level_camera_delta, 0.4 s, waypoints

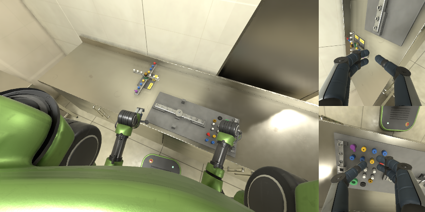R 417 788 171, 0 100 0, -99 0 11, 21, tips 0 -20 145, 12 18 147, -12 18 147. L -124 729 340, 19 64 74, -16 77 -62, 13, tips 0 16 145, 12 -14 146, -12 -14 146. Base. Camera 941, 0 88 48, 100 0 0

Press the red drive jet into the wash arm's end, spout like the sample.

R471579568501484507501t500501501i500500500m500500500 L500500500500500500501t500500500i500500500m500500500 B500500500
